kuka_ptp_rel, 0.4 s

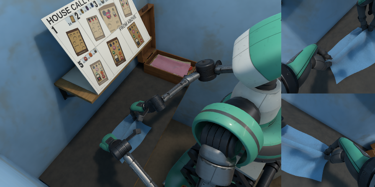R joints 69 -5 -88 83 23 -81 85, 453 202 57, 2 9 -100, 99 10 3, 0, tips 13 37 126, 24 49 125, 8 53 127, -10 43 56, -22 42 51. L joints -17 38 25 122 47 -65 3, 416 386 53, 5 -7 -100, -100 1 -5, 0, tips 14 -38 125, 24 -49 125, 7 -50 125, -10 -43 56, -22 -42 51. Torso joints 235. Base. Camera 28 568 912, 47 -45 -76, -72 -70 -3

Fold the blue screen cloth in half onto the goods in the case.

R: PTP_REL {A1 1.64, A2 0.12, A3 0.77, A4 1.31, A5 1.59, A6 -1.50, A7 -0.22}
L: PTP_REL {A1 0.39, A2 0.80, A3 1.17, A4 1.18, A5 0.92, A6 -1.85, A7 0.82}
